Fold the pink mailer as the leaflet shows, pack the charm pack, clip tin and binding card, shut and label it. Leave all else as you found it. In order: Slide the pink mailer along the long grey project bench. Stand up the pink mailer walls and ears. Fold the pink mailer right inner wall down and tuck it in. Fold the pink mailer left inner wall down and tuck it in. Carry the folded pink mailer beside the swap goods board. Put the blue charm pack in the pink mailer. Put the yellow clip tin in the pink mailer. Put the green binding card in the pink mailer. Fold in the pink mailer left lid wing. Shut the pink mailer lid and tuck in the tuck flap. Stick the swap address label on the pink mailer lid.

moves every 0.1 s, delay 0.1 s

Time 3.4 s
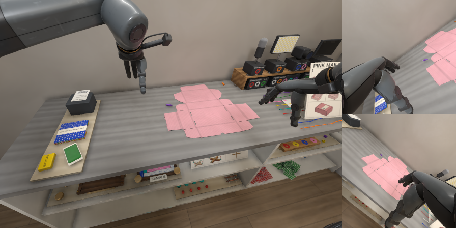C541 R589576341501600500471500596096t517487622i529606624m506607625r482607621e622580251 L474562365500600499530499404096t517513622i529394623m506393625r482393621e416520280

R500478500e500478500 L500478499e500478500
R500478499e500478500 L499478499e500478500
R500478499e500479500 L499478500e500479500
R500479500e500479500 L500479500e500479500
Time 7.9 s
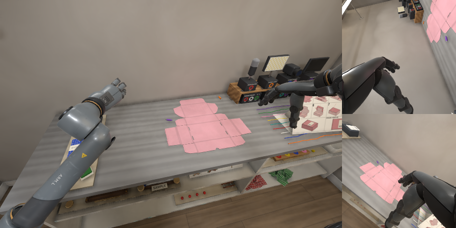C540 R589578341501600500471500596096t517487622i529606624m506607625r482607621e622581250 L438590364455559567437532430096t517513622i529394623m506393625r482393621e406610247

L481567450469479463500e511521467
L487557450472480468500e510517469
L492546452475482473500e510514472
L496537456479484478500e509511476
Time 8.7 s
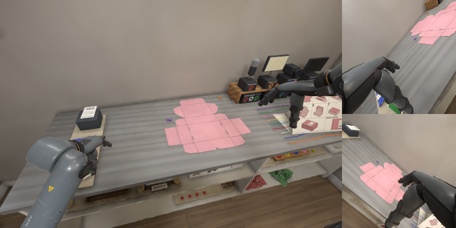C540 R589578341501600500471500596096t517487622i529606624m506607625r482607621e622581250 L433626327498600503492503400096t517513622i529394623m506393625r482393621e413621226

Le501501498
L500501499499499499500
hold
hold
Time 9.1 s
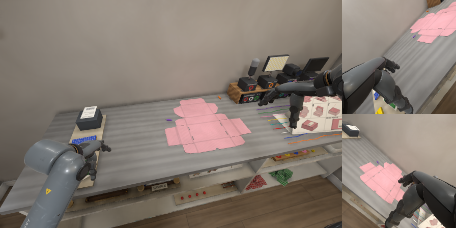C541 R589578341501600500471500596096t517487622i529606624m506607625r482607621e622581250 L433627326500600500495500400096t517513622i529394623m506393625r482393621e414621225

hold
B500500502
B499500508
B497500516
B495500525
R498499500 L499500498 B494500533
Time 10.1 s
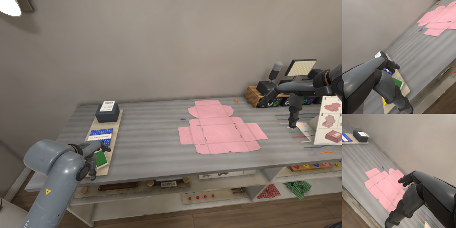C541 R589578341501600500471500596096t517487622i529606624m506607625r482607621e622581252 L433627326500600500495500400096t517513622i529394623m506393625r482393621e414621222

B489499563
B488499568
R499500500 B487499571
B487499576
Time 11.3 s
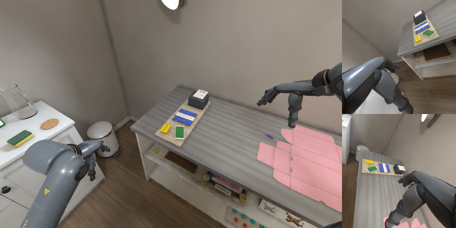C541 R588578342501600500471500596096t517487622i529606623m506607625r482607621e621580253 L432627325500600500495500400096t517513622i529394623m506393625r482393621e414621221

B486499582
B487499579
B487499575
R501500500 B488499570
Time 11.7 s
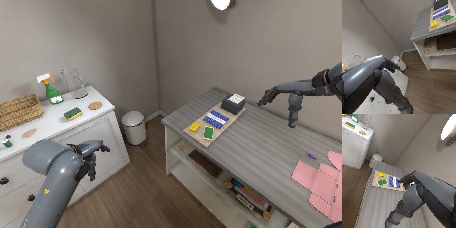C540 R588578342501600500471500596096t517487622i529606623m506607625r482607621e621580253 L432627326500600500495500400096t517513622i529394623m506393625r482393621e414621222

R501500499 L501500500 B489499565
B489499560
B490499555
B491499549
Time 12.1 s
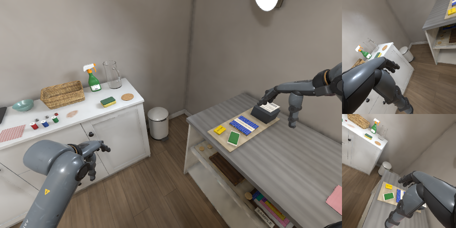C541 R589578342501600500471500596096t517487622i529606623m506607625r482607621e622580252 L432627326500600500495500400096t517513622i529394623m506393625r482393621e414621223

R501500500 B493499542
L501500501 B494499534
R501500500 B495499527
B496499520
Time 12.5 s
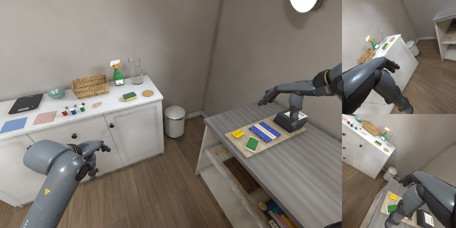C540 R589578342501600500471500596096t517487622i529606623m506607625r482607621e622581251 L433627326500600500495500400096t517513622i529394623m506393625r482393621e414621224

R501500499 B498499513
R501500499 L501500500
B497499497
B490499487
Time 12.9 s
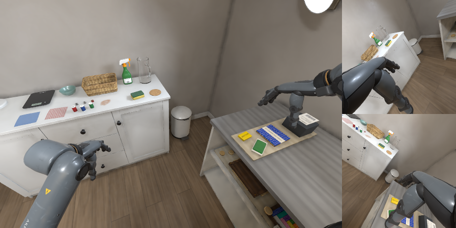C540 R589578341501600500471500596096t517487622i529606624m506607625r482607621e622581249 L433627326500600500495500400096t517513622i529394623m506393625r482393621e414621225

B481500474
R502499495 L502498497 B472500460
B464501449
R503499496 B458502440
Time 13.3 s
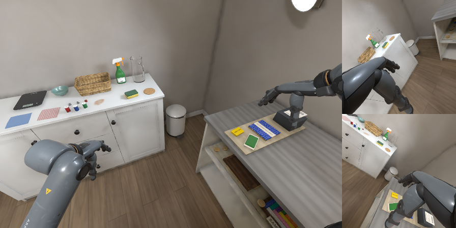C541 R589578341501600500471501596096t517487622i529606623m506607625r482607621e624581245 L433627326500600500495500400096t517513622i529394623m506393625r482393621e415621224

L501499499 B452503431
B447504426
R500499498 L500499499500501500500 B443504422
B439505418
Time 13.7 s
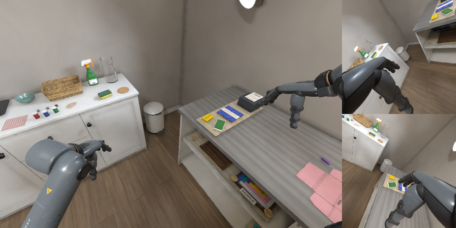C541 R589578341501600500471500596096t517487622i529606623m506607625r482607621e624581242 L433627326500600500495500400096t517513622i529394623m506393625r482393621e415621224

B437506416
B435506414
B436506417
B437506420
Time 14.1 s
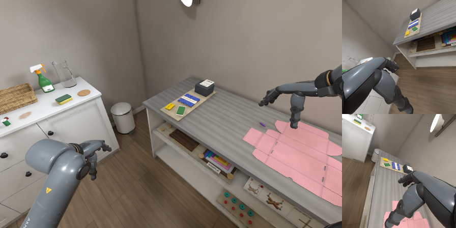C541 R589578341500600500471500596096t517487622i529606623m506607625r482607621e623581242 L433627326500600500494500400096t517513622i529394623m506393625r482393621e415621225

B440506424
B443505430
B448504437
B453504444
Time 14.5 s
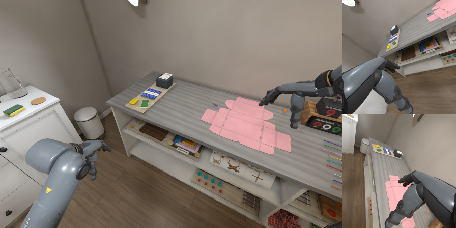C540 R589578341500600500471500596096t517487622i529606623m506607625r482607621e623581245 L433627326500600500494500400096t517513622i529394623m506393625r482393621e414621225

B459503451
R498500502 L498501501 B466503460
B474502470
B482502480
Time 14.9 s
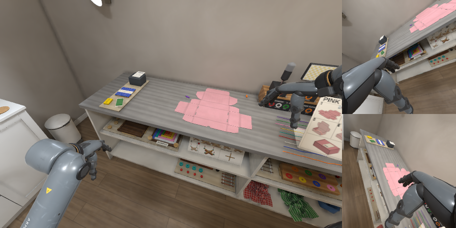C540 R589578341500600500471500596096t517487622i529606623m506607625r482607621e622581248 L433627326500600500494500400096t517513622i529394623m506393625r482393621e414621226

R497501503 L498502502500499500500 B491502491
L497502501 B501502495
B512501488
B523501471
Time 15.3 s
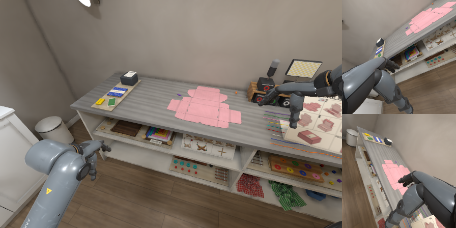C540 R589578341500600500471500596096t517487622i529606623m506607625r482607621e621581251 L433627326500600500495500400096t517513622i529394623m506393625r482393621e413621227

R500501503 L501501504 B534500452
B545498437
L502501503 B554497427
R502502502 B560496422
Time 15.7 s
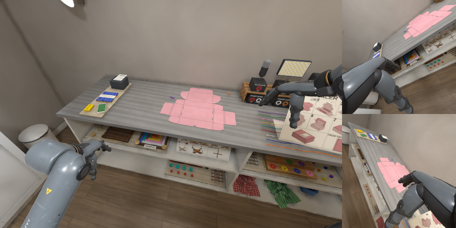C540 R589577341501600500471500596096t517487622i529606623m506607625r482607621e622581250 L433627326500600500495500400096t517513622i529394623m506393625r482393621e413621231

R501501501 L501501502500501500500 B564495418
B566494416
B566494418
B564494424
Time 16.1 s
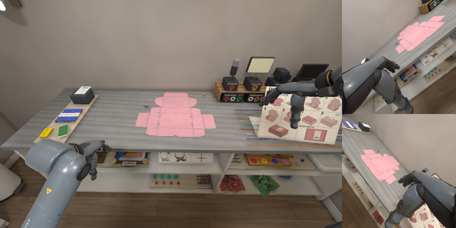C541 R590578341501600500471500596096t517487622i529606623m506607625r482607621e622581249 L434627326500600500494500400096t517513622i529394623m506393625r482393621e414621231

B559494432
L500499499 B551495441
B541496454
R500498497 B531497468
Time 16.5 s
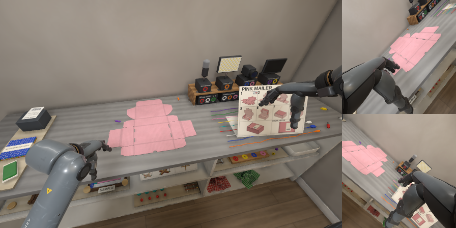C541 R590578341501600500471501596096t517487622i529606623m506607625r482607621e622581248 L433627326500600500494500400096t517513622i529394623m506393625r482393621e414621228

R500498497 L500498496 B519497482
R499499498 L499499497 B508498495
L498499497500499500500
L499499497
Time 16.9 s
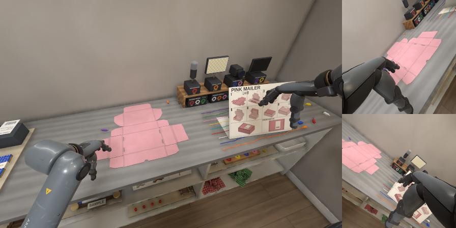C541 R589578341501600500471500596096t517487622i529606623m506607625r482607621e622581249 L433627326500600500494500400096t517513622i529394623m506393625r482393621e414621224

hold
hold
hold
hold
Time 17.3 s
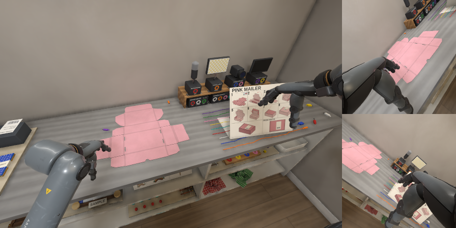C541 R589578341501600500471500596096t517487622i529606623m506607625r482607621e622581250 L433627326500600500495500400096t517513622i529394623m506393625r482393621e414621225

hold
hold
hold
Lt501500500i500499500 B500500500
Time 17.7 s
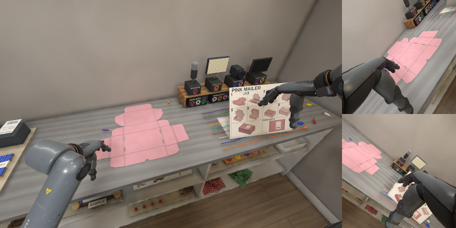C540 R589578341501600500471500596096t517487622i529606623m506607625r482607621e622581250 L433627326500600500495500400096t517513622i529394623m506393625r482393621e414621225

Lt520488503i501493497m500496500r500499500
Lt550459496i502480489m500486497r499491497
Lt559429478i503472482m500473491r498484493
Lt535411459i504468474m500464482r497471483
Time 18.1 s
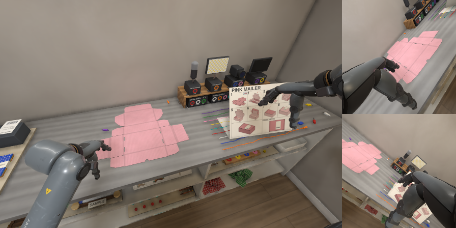C541 R589578341501600500471500596096t517487622i529606623m506607625r482607621e622581250 L433627326500600500495500400091t553491623i530383618m506384623r482388620e414621225

Lt498422456i502480482m500473484
Lt480452471m500483487
Li500497496m500492492r499492492
Lm500495495r499494493
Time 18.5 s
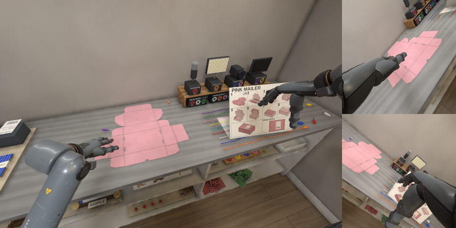C541 R589578341501600500471500596096t517487622i529606623m506607625r482607621e622581250 L433627326500600500495500400030t567402576i533361601m506350605r479362604e414621225

Rt501500500i500501500 Lt495496499r499495494
Rt520512503i501507497m500504500r500501500 Lt496497499
Rt550541496i502520489m500514497r499509497 Lt496497499
Rt559571478i503528482m500527491r498516493
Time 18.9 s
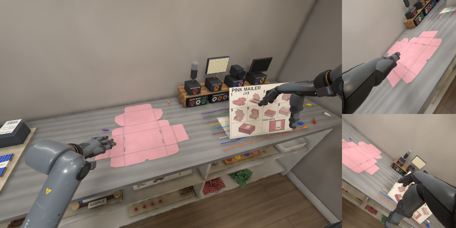C541 R589578341501600500471500596096t528493624i529609622m506609625r482608621e622581250 L433627326500600500495500400027t560398574i533361601m506347601r478356597e414621225

Rt535589458i504532474m500536482r497529483
Rt498578456i502520482m500527484 Lt500500501
Rt480548472m500517487
Rt482521489i500503496m500508492r499508492 Lt499500500
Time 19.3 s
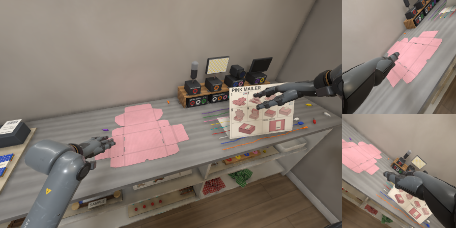C541 R589578341501600500471500596038t575589581i533640600m506647608r479636605e622581250 L433627326500600500495500400027t559397574i533361601m506347601r478356597e414621225

Rr499507493
R498502501t493504498 L500501501
R492508505 L499503504
R484516510500499500500r500501499 L498506509
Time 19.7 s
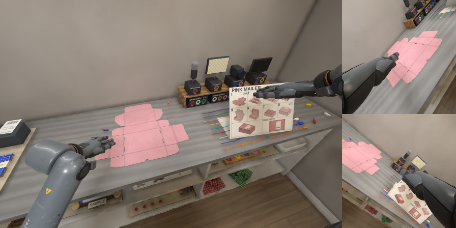C540 R588578342501600500471500596027t560602575i533639601m506652602r478644597e622581250 L433627326500600500495500400027t558397574i533360601m506347601r478356597e414621226

R475525516500498500500r500501498 L497511515
R469532520500497500500 L496514519500499500500
R466534522r500501498 L496515520
R465535523500498500500r500501498 L496515520
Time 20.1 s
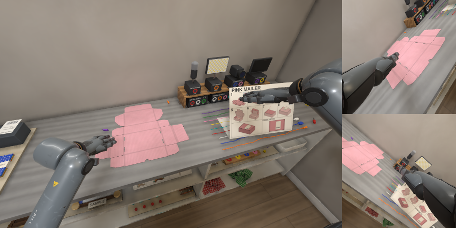C541 R577589349501600500468501595026t558603574i533639601m506653601r478643599e622579254 L431632333500600499495499400027t558397574i533360601m506347601r478356597e414620230

R466535522500497500500 L496514520501499500500
R466535522501497500500 L496514520
R466534522501498501500 L496515519500499500500
R466534522501498501500 L496515519
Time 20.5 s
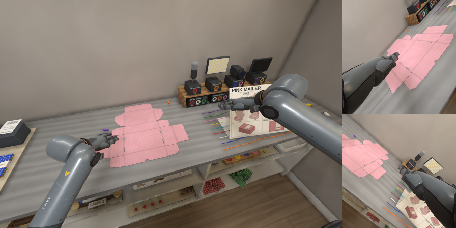C540 R562604358501600499464501593026t558603574i533639601m506653601r478642600e622575265 L430639341500600500497500400027t558397574i533360601m506347601r478356597e415620235

R466535523501498500500 L496515520
R466535523501497500500r500503497 L496515520501499500500
R466534523501497501500 L496515519
R466535522r500503496 L496514520
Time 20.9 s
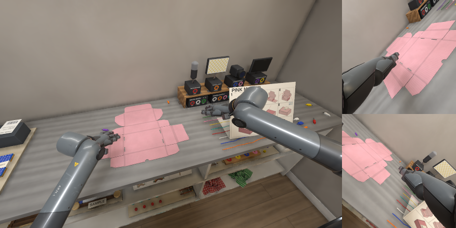C541 R547619368501600499460501592026t558603574i533639601m506653601r478643599e616579279 L428645350500600500498500400027t558397574i533360600m506347601r478356597e416619241

R465535522501498501500r500502497 L496514520
R465535522501497501500r500500499 L496514520500499500500
R465535523501497500500r500499501 L496515519
R465535523500497500500r500499501 L496515519
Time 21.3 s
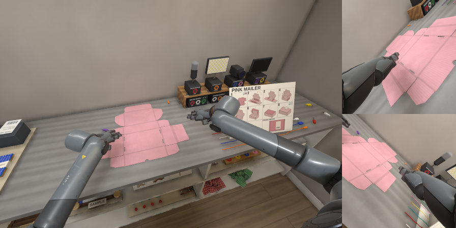C541 R533633377500600499457501590026t558603574i533639601m506653601r478645596e603591290 L426651358500600499499499400027t558397574i533360600m506347601r478356597e418616248

R465534522 L496514519501499500500
R465534522501498501500 L496514519
R465535522501497501500 L497515519
R465535523501497500500 L497514520
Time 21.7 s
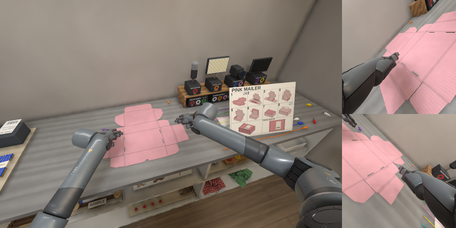C541 R517648387500600499454501589027t558603574i533640601m506653601r478644597e588599298 L424658367500600500500500400027t558397574i533360600m506347601r478356597e420614255

R465534523501498500500 L496514520500499500500
R467534521501498501500 L496515519
R473531517501498501500 L497516515
R481528512 L498517510
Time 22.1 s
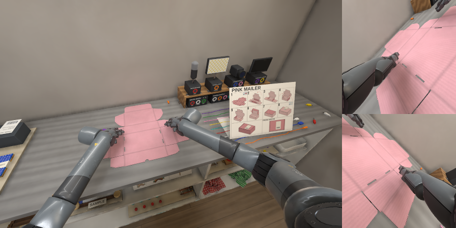C541 R503662396500600499450501587027t558603574i533640601m506653601r478644597e570602305 L423664375500600499501499400027t558397574i533360600m506347601r478356597e423609263

R490524506i500503496 L500518505
R498521501 L500519501
R501516499 L500516499
R501516498i500502497m500499502 L500512500
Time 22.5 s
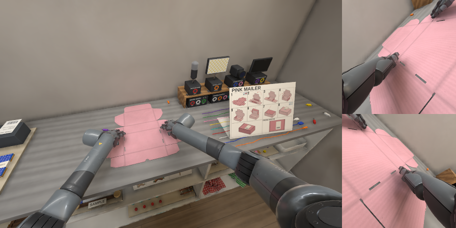C540 R499670399499600501450498586029t558603574i533641598m506655598r478644597e564604306 L422672377500600500501500400027t558397574i533360600m506346600r478356597e426608266

R501514499i500501498m500498502 L500509501i500497496
R501512500i500501498m500497504 L500507501499500500500m500502503
Rm500496505 Li500498496m500503503
Ri500500499 Li500498496
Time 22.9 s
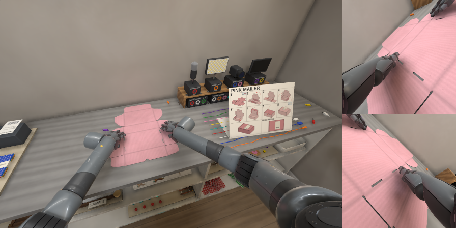C540 R499672400497600504450495586031t558603574i533644596m506657596r478644597e563605306 L422673378500600502501502400028t558397574i533359599m506345599r478356597e426609267

R501509500495500497500i500499499m500495506 Li500498496m500502503
R501507500i500497502m500495507 L500504499i500498495m500504504
R501504499i500499498m500494507 L501503495i500498495m500504505
R501502495m500493508 L503503486i500499496m500503504
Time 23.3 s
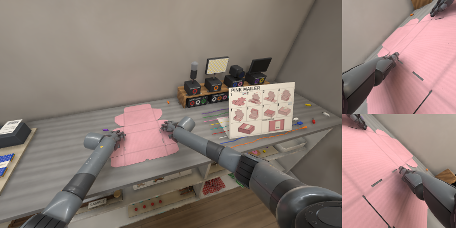C540 R499672399498600504450495586030t558603574i533643597m506656597r478644597e564605305 L422673377500600502501502400029t558397574i533357597m506345599r478356597e425610265

R502500489i500499498m500493508 L504502476i500499500m500505506
R504500478i500500497m500492509 L505501468m500507508
R506501470i500500501 L506501464i500501503
R507502466497499498500i500500502m500492510 L506502464498499500500m500507507
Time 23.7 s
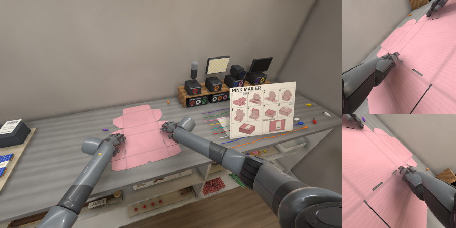C540 R500670393499600502450497586029t558603574i533642594m506655598r478644597e571607300 L425673367500600502500502400030t558397574i533356595m506345599r478356597e423617251

R507503466i500499503m500492510e524504484 L505503465
R507504466i500498504m500491510 L505504466m500506506
R507505465i500499502m500493508 L506504465
R507505464497500499500i500501500m500492509 L506503464m500506507
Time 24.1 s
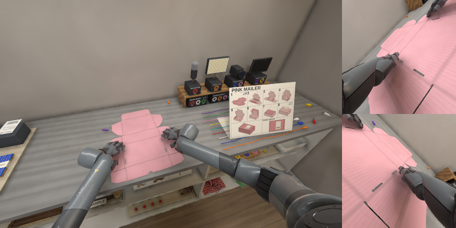C540 R503670379499600503449497586028t558603574i533642597m506654600r478644597e580609292 L427673353500600502501502400028t558397574i533357597m506346600r478356597e423622237

R507505464m500493508 L505503464m500507507
R507505465 L506503465m500507507
R507505465m500492509 L506504466
R507504464497499498500m500491509 L506504465m500507508
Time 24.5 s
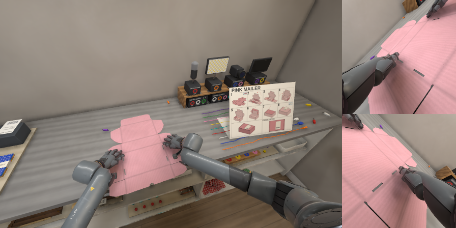C540 R506670365499600503449497586029t558603574i533643596m506655599r478644597e588611283 L430673338500600503501503400028t558397574i533357597m506347601r478356597e423625223

R507504464 L506503465
R507505464m500492508 L506503469
R507505466m500490509 L505504475m500506507
R506505472m500490510e512497488 L503504485m500506507
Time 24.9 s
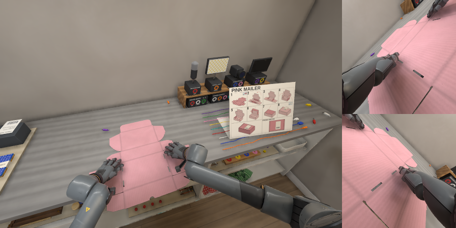C540 R508670351499600503449497586029t558603574i533643596m506654600r478644597e594612273 L433673326500600503501503400028t558397574i533357597m506347601r478356597e424625211

R504505480e509496494 L501504493497500500500e496499497
R502505489m500489510e504497498 Lm500506507
Re500499501 Lm500507507
R500505497m500489511 Lm500508508
